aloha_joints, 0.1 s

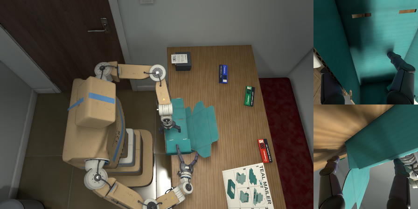R joints 67 33 -105 62 5 46 5, 496 -93 64, 15 95 -27, -82 27 50, 126, tips 0 -75 145, 0 79 145. L joints 94 3 -116 90 -56 -4 -2, 393 48 9, 12 -14 -98, 99 2 12, 104, tips 0 62 146, 0 -59 147. Torso joints 463. Base. Camera 337 -390 1501, -2 39 -92, 100 -1 -3
[1.646, 0.045, -2.023, 1.572, -0.977, -0.070, -0.038, 0.83, 0.000, 0.062, 0.146, 0.000, -0.059, 0.147, 1.168, 0.577, -1.838, 1.085, 0.096, 0.801, 0.091, 1.00, 0.000, -0.075, 0.145, 0.000, 0.079, 0.145, 0.463, 0.000, 0.000, 0.000]

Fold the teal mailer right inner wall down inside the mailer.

[1.639, 0.042, -2.026, 1.549, -0.973, -0.045, -0.056, 0.80, 0.000, 0.060, 0.146, 0.000, -0.058, 0.147, 1.106, 0.481, -1.785, 0.879, 0.127, 0.993, 0.094, 1.00, 0.000, -0.075, 0.146, 0.000, 0.080, 0.145, 0.463, 0.000, 0.000, 0.000]
